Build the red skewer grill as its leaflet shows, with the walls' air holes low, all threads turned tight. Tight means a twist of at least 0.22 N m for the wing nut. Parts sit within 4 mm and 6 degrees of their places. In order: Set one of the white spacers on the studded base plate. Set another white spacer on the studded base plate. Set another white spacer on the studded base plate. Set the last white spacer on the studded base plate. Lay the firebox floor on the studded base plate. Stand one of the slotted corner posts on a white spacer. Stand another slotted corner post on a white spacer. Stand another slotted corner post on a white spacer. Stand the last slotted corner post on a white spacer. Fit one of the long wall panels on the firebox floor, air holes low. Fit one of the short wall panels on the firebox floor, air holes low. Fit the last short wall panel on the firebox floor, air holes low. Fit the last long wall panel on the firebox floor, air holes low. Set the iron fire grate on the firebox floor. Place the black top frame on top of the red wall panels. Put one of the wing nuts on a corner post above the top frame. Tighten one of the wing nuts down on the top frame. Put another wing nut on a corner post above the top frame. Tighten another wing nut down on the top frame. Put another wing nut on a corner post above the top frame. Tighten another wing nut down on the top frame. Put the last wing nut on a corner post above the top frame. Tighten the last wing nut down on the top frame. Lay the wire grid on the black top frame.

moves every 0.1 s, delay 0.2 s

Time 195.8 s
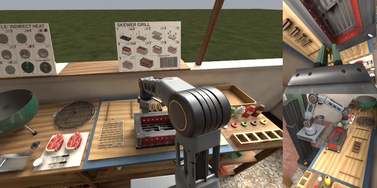C540 R500631367500600500485500401016e526549292

R480518503500485500500
R491512501500493500500
hold
R501500500
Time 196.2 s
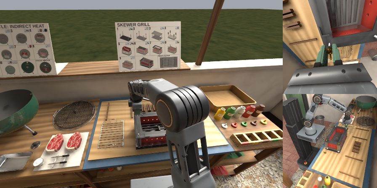C540 R490637368500600500511500401016e521552297

hold
hold
hold
R500503500500498500500
R500506501501496500500
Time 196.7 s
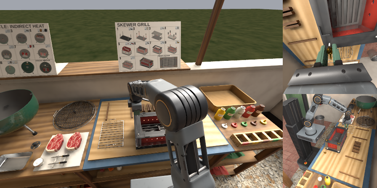C540 R490637368500600500510500401016e521552297

R500508501
R500508500
R501508500
R500507500
